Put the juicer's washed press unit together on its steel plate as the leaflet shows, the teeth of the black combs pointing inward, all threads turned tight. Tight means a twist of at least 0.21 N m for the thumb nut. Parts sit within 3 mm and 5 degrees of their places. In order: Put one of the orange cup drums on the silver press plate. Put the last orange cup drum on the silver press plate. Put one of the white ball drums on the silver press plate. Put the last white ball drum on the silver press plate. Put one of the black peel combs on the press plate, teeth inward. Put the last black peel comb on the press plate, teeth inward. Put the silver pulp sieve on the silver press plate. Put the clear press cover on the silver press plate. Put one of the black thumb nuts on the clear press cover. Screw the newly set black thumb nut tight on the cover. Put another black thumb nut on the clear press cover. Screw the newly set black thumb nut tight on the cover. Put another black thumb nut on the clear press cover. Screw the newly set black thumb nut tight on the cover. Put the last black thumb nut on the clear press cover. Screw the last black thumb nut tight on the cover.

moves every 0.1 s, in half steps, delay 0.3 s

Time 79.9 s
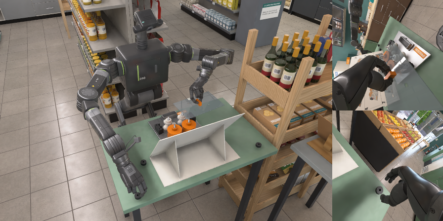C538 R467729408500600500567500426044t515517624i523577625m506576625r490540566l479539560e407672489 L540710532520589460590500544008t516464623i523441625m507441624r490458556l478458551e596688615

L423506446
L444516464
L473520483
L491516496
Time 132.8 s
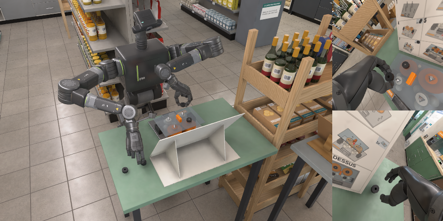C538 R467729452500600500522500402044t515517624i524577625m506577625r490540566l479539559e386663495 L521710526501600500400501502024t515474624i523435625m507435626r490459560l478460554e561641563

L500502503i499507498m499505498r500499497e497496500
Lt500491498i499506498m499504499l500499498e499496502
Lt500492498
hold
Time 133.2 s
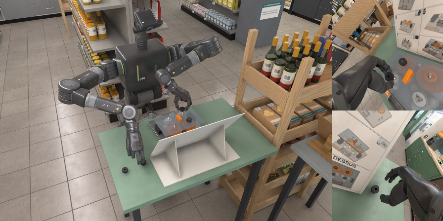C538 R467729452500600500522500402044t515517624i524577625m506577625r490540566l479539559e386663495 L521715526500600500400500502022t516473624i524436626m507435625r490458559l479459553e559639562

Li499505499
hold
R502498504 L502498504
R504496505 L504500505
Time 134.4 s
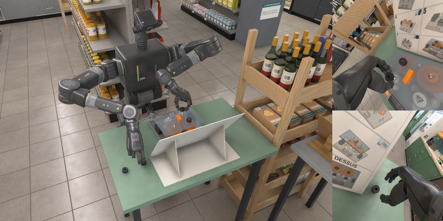C538 R467729452500600500522500402044t515517624i524577625m506577625r490540566l479539559e386663495 L522716527500600500400500502023t515474624i524436626m507436626r490458557l478459552e559639563

L502516501i500503500r500501503
L500518503t500496499l500500502
L500518503500502500500t500492499i500504499m500502499
L500510503500522500500t501488497i499506498m500505498r500500499l500500499
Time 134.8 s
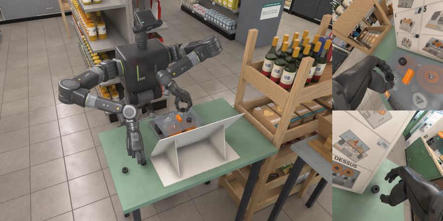C538 R467729452500600500522500402044t515517624i524577625m506577625r490540566l479539559e386663495 L522718526500600500400500502024t515475624i524436626m507435626r490459560l478460555e559640562

L500504503500548500500t501486497i499507498m499506498r500500497l501499498
L500498503500578500500t501487497
L500498503500602500500t501492498i499506498m500504499r499500497l501499498e554490552
L502498504499612502500t501491498l500499498
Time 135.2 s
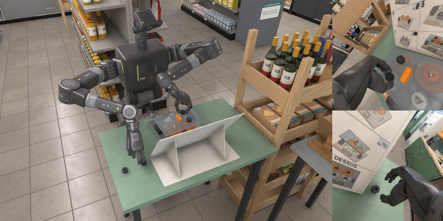C538 R467729452500600500522500402044t515517624i524577625m506577625r490540566l479539559e386663495 L522721526500600500401500511022t515473624i524436626m507436625r490459561l478460555e561641562

L501498506499616502500t501493498m500503499r500499498
L499498504500616500500t501491498l500500498e584520594
L499498504500614500500t500490497i499507498m500504498r500499499l500500499
L499498504500608500500t500488497i498509498m500506498r499499499e564526595
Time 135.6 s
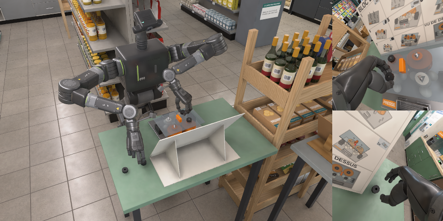C538 R467729452500600500522500402044t515517624i524577625m506577625r490540566l479539559e386663495 L522721527500600500431500573022t516473624i524435626m506436625r490459558l478459553e574642576

L501498506500598500500t500487497e541508580
L502498504500588500500t501487496i498511497r500499499
L500498503502576501500t500488497l500500499
L500498503500568503500t500490497i499510497
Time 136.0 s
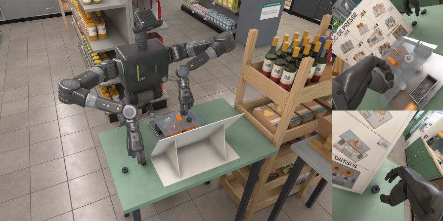C538 R467729452500600500522500402044t515517624i524577625m506577625r490540566l479539559e386663495 L522721527501600500502500600022t516472624i524435626m506435625r490458557l478459552e586645593

L500498503500564503500t500491498i499509498e515528511
L500498503502566501500m500506498e525560503
R500498503 L500498503502570501500e526588492
Re501500498 L500498503502572501500t500491498i499508498m500505498e519596481
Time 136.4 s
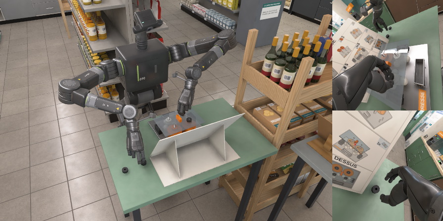C538 R467729452500600500522500402044t515517624i524577625m506577625r490540566l479539559e386663495 L522721527501600500552500586022t516472624i524435626m506435626r490457556l478459551e589648599

L502498504502582501500t500492498i499507498m500504498e506592465
L502498504502598501500t500493498m500503499
L500500503500612500500t499495499i499507498l501500501
L499498502500618500500r500500501
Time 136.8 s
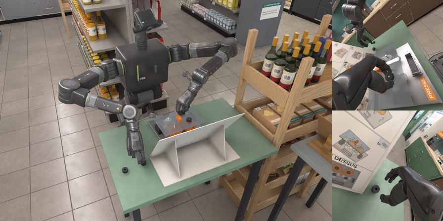C538 R467729452500600500522500402044t515517624i524577625m506577625r490540566l479539559e386663495 L522721526501600499586500551022t516472624i524435626m506436626r490457556l478459551e593665596

L500498503501620498500t500493499i499508498e449516403
L502498501501616498500t500495499i499506498m501503499
L502498501500606500500t500497499i500503499m500501499e442498417
L500498503500586500500t501500500i500499500m499500500r500500499
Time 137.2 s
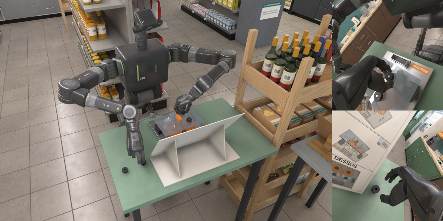C538 R467729452500600500522500402044t515517624i524577625m506577625r490540566l479539559e386663495 L522721526500600500597500477022t515473624i524435626m506436626r490457556l478459551e586673579

L500498503500544500500t500501500m499499500
L502498504501488498500t500502500i500498500m500498500
L503496502500438500500t499502500i500498500m501497500e534494542
L502492504498404499500t500503500i500497500m500497500
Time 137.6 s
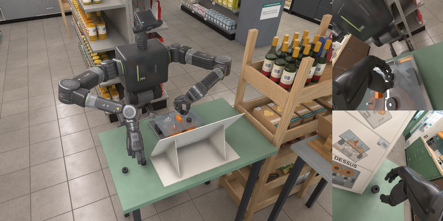C538 R467729452500600500522500402044t515517624i524577625m506577625r490540566l479539559e386663495 L522721526499600500562500422024t516473624i524434626m505435626r490457557l478459552e577673567

L502488504498386499500t500503500i500495500m500495500r500501502l500501502
L501488506500378500500t500502500i500497500m500497500r500502506l500501503e554484595
L500490503499380502500r500501505l500501503e544472592
L498494503499388502500l501501506e534466585
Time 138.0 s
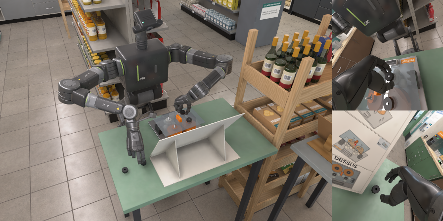C538 R467729452500600500522500402044t515517624i524577625m506577625r490540566l479539559e386663495 L522720526500600500585500448029t515476624i524431626m506432626r490457556l478459551e583672574

L498496503499398502500r500500502e520456567
L498496503499408502500r500500502
L498496503499418502500r500500502
L498498503499422502500r500500502
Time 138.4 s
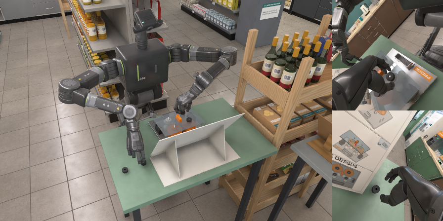C538 R467729452500600500522500402044t515517624i524577625m506577625r490540566l479539559e386663495 L522719527501600501594499535034t515477624i524428626m506429626r490458562l479460557e592665595

L498498503500424500500i500501499
L499498502500424500500e498506489
L499498502500422500500r500501501e497522473
L500500500500416500500
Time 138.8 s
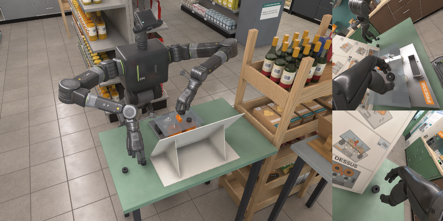C538 R467729452500600500522500402044t515517624i524577625m506577625r490540566l479539559e386663495 L522719527500600500560500580034t515478624i524428626m506429626r490459564l479461559e592657600

L500500500498406499500r500501501
L497504500498398499500
L497506500500388500500e438482392
L497506500500382500500t500495500i500503500m500505499
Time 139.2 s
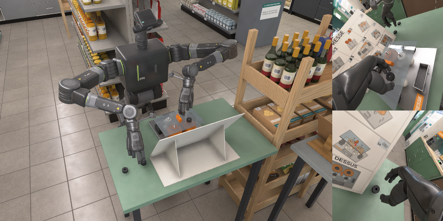C538 R467729452500600500522500402044t515517624i524577625m506577625r490540566l479539559e386663495 L522719527500600501507499600033t515478624i524429625m506429626r490460565l479461559e590659591

L497504500501378498500i500504500m500506499e405458393
L498502503501384498500t500495500e398434415
L500498503501402498500t500496500i500504500m500501500e410426446
L500498503501440498500t500497499i499500500m500502499e446456472
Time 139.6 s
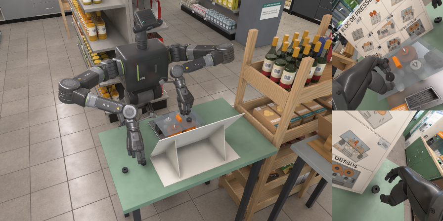C538 R467729452500600500522500402044t515517624i524577625m506577625r490540566l479539559e386663495 L522721527499600500436499576029t515475624i524431625m506431625r490460566l479461559e576655570

L502498504501496498500t501487496i499505498m500507497r500500498l500500499
L504498505500548500500t502482494i499508498m500511496r500500497l500500497e523490527
L504498505500588500500t501484495
L502498504500608500500t500481494i499508498r500500497
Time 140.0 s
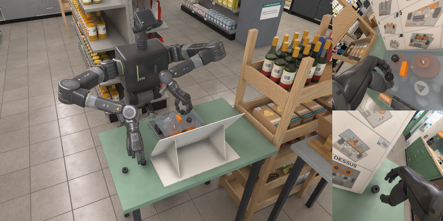C538 R467729452500600500522500402044t515517624i524577625m506577625r490540566l479539559e386663495 L521721526500600500405500531024t515472624i524434625m506432625r490460566l479461559e565646563

L502498504500616500500t499479493i498509497m499510496r500500497l501499498
L502498504500616500500t500478492i498510497m499511496l501499498
L502498504500614500500t499478492m500512496r500500497l501499498
L503498502499608502500t499479493l500500498
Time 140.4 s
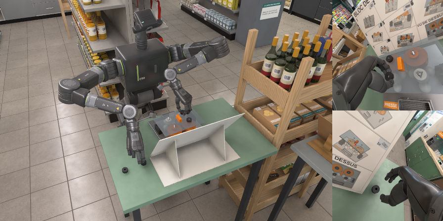C538 R467729452500600500522500402044t515517624i524577625m506577625r490540566l479539559e386663495 L522721527500600500439500580021t517470624i524435625m506434625r490460562l479460556e578647577

L503498502499594502500t498480493i499510497r500499497l500500498e539518576
L503498502499584502500t498481493m499511496l500500498
L502498501499580502500t498483494i499509498
L502498501499576502500t498484495i499508498m500510496r499499499l500499499
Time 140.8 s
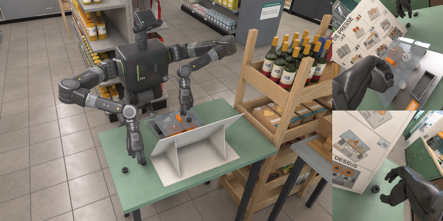C538 R467729452500600500522500402044t515517624i524577625m506577625r490540566l479539559e386663495 L522721527500600501511499599020t517470624i523435625m506434625r491460559l479460553e589653595

L503498500499574502500t498485495i499507498r499499499
L503498500499574502500t498486496i499506498m500509497l500499499
L503498500499580502500t498486496r500499499
L502498501499586502500m500508497
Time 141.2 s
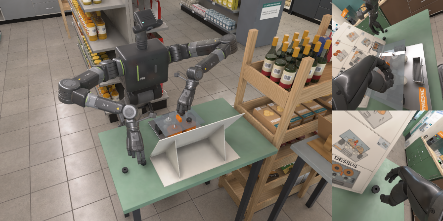C538 R467729452500600500522500402044t515517624i524577625m506577625r490540566l479539559e386663495 L522721527501600501556499583020t516470624i523435625m506434625r490459557l479459552e591654599

L499500502500594500500t495487496m501507497r500499499
L500500500501604498500t495488496
L500498500500612500500e462528413
L498498499500616500500t498487496m500509497
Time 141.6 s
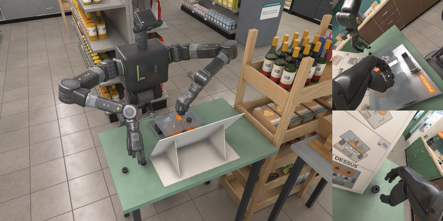C538 R467729452500600500522500402044t515517624i524577625m506577625r490540566l479539559e386663495 L522721527500600500594500535021t517470624i523434625m506434625r490458556l478458551e591665592

L498498499500618500500t498485496e441508405
L498498499500618500500t499485495
L497498500498610499500t499491497i500504499m500506498e436500421
L497498500500590497500t500498500i500501500m500501500
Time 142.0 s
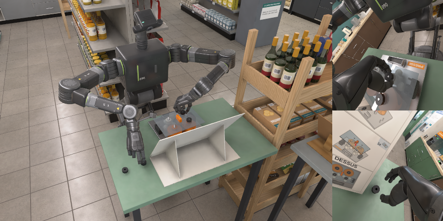C538 R467729452500600500522500402044t515517624i524577625m506577625r490540566l479539559e386663495 L522721527500600500591500459021t515470624i523435625m507434625r490457556l478458551e583670575

L499498502500564497500t500501500i500499500m500499500
L499498502501534498500t499501500i500498500m500498500
Lt499501500i500497500m500497500
Lt498502500i500497500m500497500
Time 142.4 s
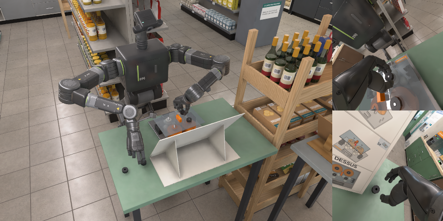C538 R467729452500600500522500402044t515517624i524577625m506577625r490540566l479539559e386663495 L522721526499600500549500413022t516471624i524435625m507434625r490457556l478458551e575670565

L500498503498500499500t499503500m500497500
Lt499503499i499500500
Lt500502500r500501501l500501501
L500498503500492500500i500499500r500503503e504492505
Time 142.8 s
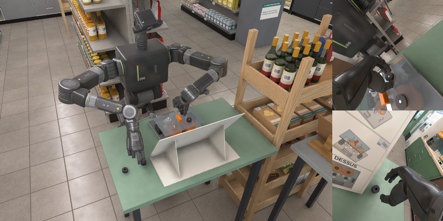C538 R467729452500600500522500402044t515517624i524577625m506577625r490540566l479539559e386663495 L522721526500600501535501406028t515474624i524431625m507430625r490457556l478458551e572670562

L502500501500482500500r500502506l500502505
L503498502500462500500t500501500r500501504l500501504
L502498504500442500500i500499501r500500503
L502496504500416500500r500499504l501501503e549498556
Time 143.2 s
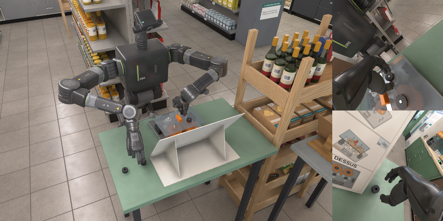C538 R467729452500600500522500402044t515517624i524577625m506577625r490540566l479539559e386663495 L522721526500600500538500408032t515477624i523431625m507429625r490460558l478459552e573669563

L502494504498392499500l501501503
L502490504498378499500r500499503e564490592
L502486504499374502500r500500502l500500502e560482601
L502488504499378502500e548472597
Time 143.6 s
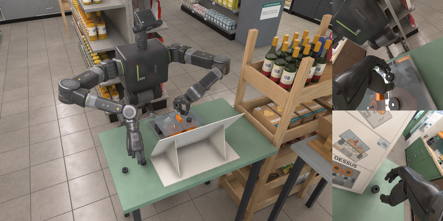C538 R467729452500600500522500402044t515517624i524577625m506577625r490540566l479539559e386663495 L522721526501600500576500434033t515477624i523429626m507429625r490460563l478461557e581669573

L500492503499384502500e535466588
L498496503499398502500e519452571
L498496503497412500500
L498498503497424500500
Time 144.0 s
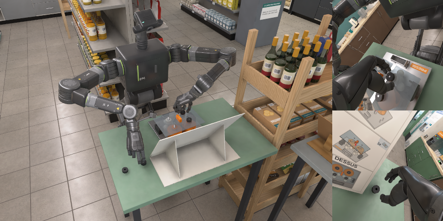C538 R467729452500600500522500402044t515517624i524577625m506577625r490540566l479539559e386663495 L523719527501600501599499514033t515477624i523429626m507429625r490459566l478461559e591664591

L498498503499426502500e490448520
L499498502502428501500
L498498503502430501500e492480497
L498498503500430500500e504520488
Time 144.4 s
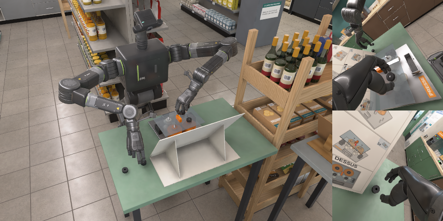C538 R467729452500600500522500402044t515517624i524577625m506577625r490540566l479539559e386663495 L522719527501600500577500563033t515477624i523429626m507429625r490459566l478461559e592657599

L499500502498422499500e505546469
L500500500498406499500e492546440
L500502500500392500500
L498504499500384500500
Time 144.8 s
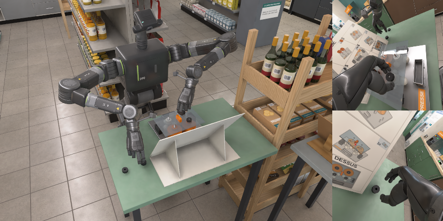C538 R467729452500600500522500402044t515517624i524577625m506577625r490540566l479539559e386663495 L522719527500600501533499595033t515477624i523429626m507429625r490459566l478461559e591655597

L497508500500376500500t500497500i500505500m500504500e424484380
L496506499501374498500t500495500i500507500m500505500e409474384
L497502500501378498500m500505500e398444405
L499498502502398497500t500496500i500501499m500504500e410436436
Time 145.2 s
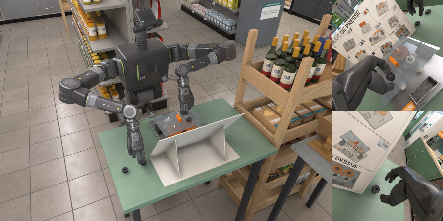C538 R467729452500600500522500402044t515517624i524577625m506577625r490540566l479539559e386663495 L522720527499600501469499595033t515477624i523429626m507429625r490459566l478461559e586657583

L501496506501428496500t500499500i500503499m499502499e430442463
L501498506501484498500t501490498i499508498m499506498r500500499l501500499e472464494
L504498505500538500500t502482494i498512497m499511495r500500497l501500497
L504498505500582503500t502479493i498513496m500512495
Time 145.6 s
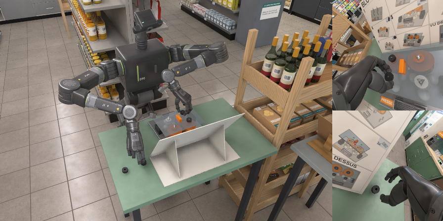C538 R467729452500600500522500402044t515517624i524577625m506577625r490540566l479539559e386663495 L521721526500600500407500537024t515473624i524434626m507433626r490459566l478461559e565646563

L501498506500606500500t501481494m500510496r500500497l501500497
L501498506500616500500t499483495i499512497m500509497r500500497l501499497
L502498504500618500500t499484495i499511497m499508497
L502498504500616500500t499485496i498510498r500500497l500500498
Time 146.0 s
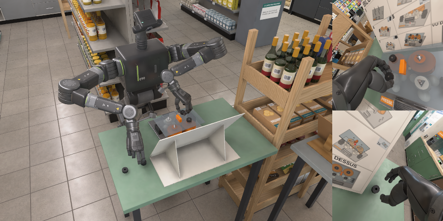C538 R467729452500600500522500402044t515517624i524577625m506577625r490540566l479539559e386663495 L522721526499600500422499563020t517471624i524436625m506435625r490459563l479461557e573645572

L504498505497610500500t499488497i498508498m500506498r500500497l500500498e559530598
L504498505497598500500t499490497i498507498m500505498l500500498
L504498505499586502500t498492498i499507498m500504499r499499498l500499498
L503500502500580500500t498494498i499506498
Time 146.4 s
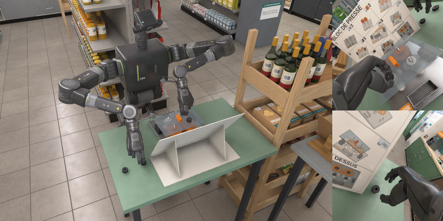C538 R467729452500600500522500402044t515517624i524577625m506577625r490540566l479539559e386663495 L522721527500600501490499599021t516471624i524436626m506435625r491459560l479460554e587651591

L503498502497576500500l500499499
L503498502497574500500r500499499
L504498501499572502500t499492498i499507498l500499500
L504498501499576502500t499489497i499508498m500506498r500499499
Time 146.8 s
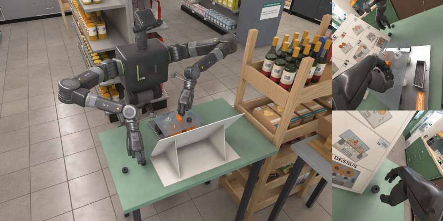C538 R467729452500600500522500402044t515517624i524577625m506577625r490540566l479539559e386663495 L522721527500600501541499591021t515471624i524436626m506434625r490459557l479460552e590652598

L504498501499584502500t499488497r500499499l500499500
L502500501500592500500t498489497
L499500502498600499500t495492498m501504498
L500498500498610499500t497493498e469532420
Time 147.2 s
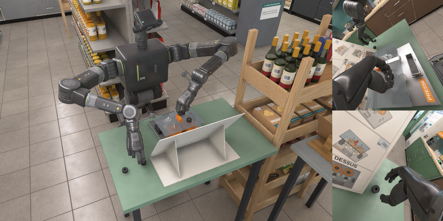C538 R467729452500600500522500402044t515517624i524577625m506577625r490540566l479539559e386663495 L522721527500600501580499561021t516471624i524436626m505435626r490458557l478459551e592658598

L500500500500616500500t498493498i499507498m500505498
L501500498500618500500t499493498i499506498m500504498e446512405
L501498498500618500500t499493499i499505499
L500498500498616499500t499494499i499504499m500503499e434500414
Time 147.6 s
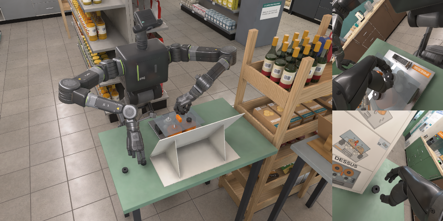C538 R467729452500600500522500402044t515517624i524577625m506577625r490540566l479539559e386663495 L522721527500600500599500486021t514472624i524437626m506434626r490457556l478458551e587669581

L498498499500598497500t500498500i500502500m500501500
L498498499500574497500t500500499i500499500m500499500
L500498500498522499500t500501500
L500500503498472499500t499502500i500499500m500498500e514496515
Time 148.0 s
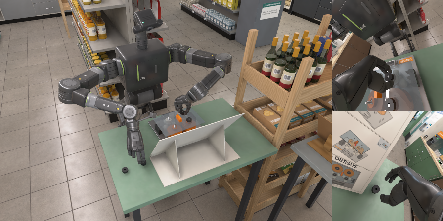C538 R467729452500600500522500402044t515517624i524577625m506577625r490540566l479539559e386663495 L522721527499600500566501425022t514472624i524437626m506434625r490457556l478458551e578670569

L503498502498426499500t499502500i500498500m500497500
L503496502500400500500t499504500i500495500m500496500r500500501l500500501e554496565
L503492502500386500500t500503500i499493499r500501502l501502503
L502488504500382500500r500502506l501503504e558484590
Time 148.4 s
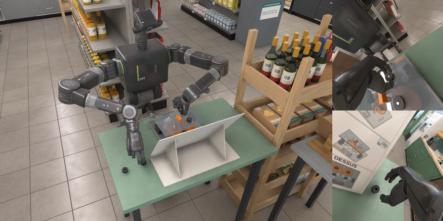C538 R467729452500600500522500402044t515517624i524577625m506577625r490540566l479539559e386663495 L522721526500600500555500416026t515474624i525435626m506432625r490457556l478458551e577669567

L500488503500384500500i499498500r500501504l500501504e550476591
L499492504499384502500l500500503e541474590
L499496504497394500500i500501500r500500502l500500503e529466579
L500496503497400500500e514448565
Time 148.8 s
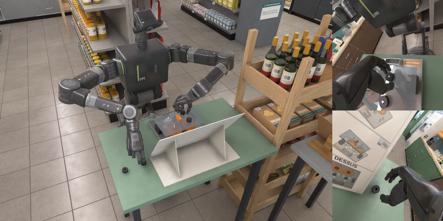C538 R467729452500600500522500402044t515517624i524577625m506577625r490540566l479539559e386663495 L522720526501600501598499480034t515477624i524428625m506429625r490459560l479460555e588666584

L500496503499410502500r500500502
L498496503499420502500r500500502l500500502
L498498503500428500500r500500502e487444515
L498498503500430500500r500500502l501500501e486460502
